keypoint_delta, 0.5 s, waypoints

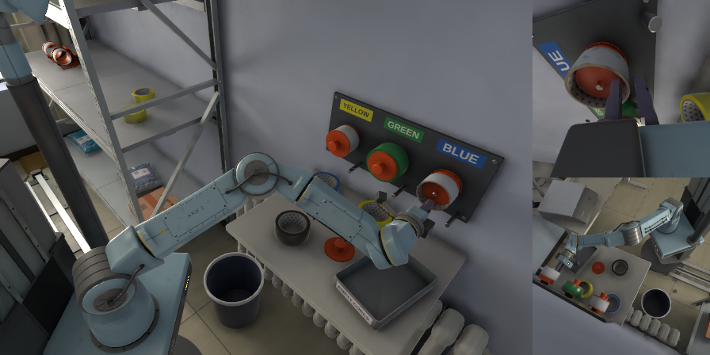R 410 577 596, 73 0 68, 0 100 1, 17. Base. Camera 746, 0 63 77, 100 -1 0

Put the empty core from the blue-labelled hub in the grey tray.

R504505504500517500500483499 B500500500
